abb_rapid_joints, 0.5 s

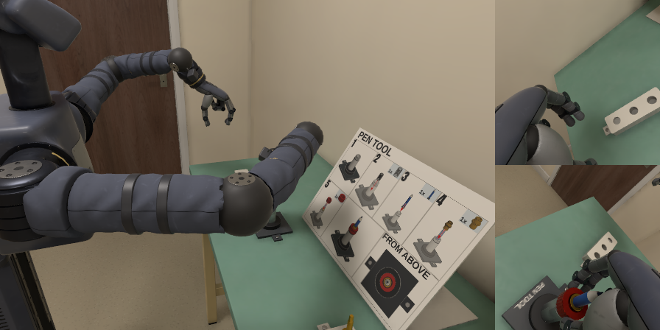R joints 90 24 -90 73 122 -71 -62, 558 -26 99, 0 -1 -100, -26 97 -1, 32, tips 15 22 124, 25 69 125, 6 69 125, -10 43 56, -22 42 51. L joints 122 70 -103 122 79 -76 53, 489 284 217, 0 0 -100, -100 1 0, 50, tips 15 -14 124, 24 -79 126, 6 -79 125, -10 -40 66, -21 -39 59. Torso joints 630. Base. Camera 252 -759 564, 28 86 -43, 95 -31 1
T_ROB_R: MoveAbsJ [90.3,24.1,-89.7,72.6,121.9,-71.2,-61.6], vmax, fine, tool0;
T_ROB_R: g_MoveTo 32.3;
T_ROB_R: Set_thumb [14.9,21.7,124.0];
T_ROB_R: Set_index [24.6,68.9,125.1];
T_ROB_R: Set_middle [5.5,68.9,124.9];
T_ROB_R: Set_ring [-10.3,43.0,55.9];
T_ROB_R: Set_little [-22.0,41.8,51.1];
T_ROB_L: MoveAbsJ [122.2,70.1,-102.8,122.0,79.3,-76.2,52.9], vmax, fine, tool0;
T_ROB_L: g_MoveTo 50.4;
T_ROB_L: Set_thumb [15.2,-13.9,124.5];
T_ROB_L: Set_index [23.6,-79.1,125.8];
T_ROB_L: Set_middle [5.9,-79.5,125.3];
T_ROB_L: Set_ring [-9.7,-40.3,65.8];
T_ROB_L: Set_little [-21.0,-39.1,59.3];
Set_torso [629.9];
Set_base [0.0,0.0,0.0];

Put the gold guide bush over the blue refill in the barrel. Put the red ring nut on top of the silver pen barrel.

T_ROB_R: MoveAbsJ [103.8,31.7,-108.1,97.2,94.4,-41.7,10.0], vmax, fine, tool0;
T_ROB_R: g_MoveTo 17.4;
T_ROB_R: Set_thumb [17.0,41.4,119.1];
T_ROB_R: Set_index [23.0,58.4,122.4];
T_ROB_R: Set_middle [5.3,59.0,121.7];
T_ROB_R: Set_ring [-10.6,42.5,55.5];
T_ROB_R: Set_little [-21.6,41.8,51.1];
T_ROB_L: MoveAbsJ [122.2,70.1,-102.8,122.0,79.3,-76.2,53.0], vmax, fine, tool0;
T_ROB_L: Set_thumb [15.3,-13.8,123.7];
T_ROB_L: Set_index [23.6,-79.3,125.8];
T_ROB_L: Set_middle [5.8,-79.6,125.9];
T_ROB_L: Set_ring [-9.8,-40.2,65.3];
T_ROB_L: Set_little [-20.7,-39.1,59.4];
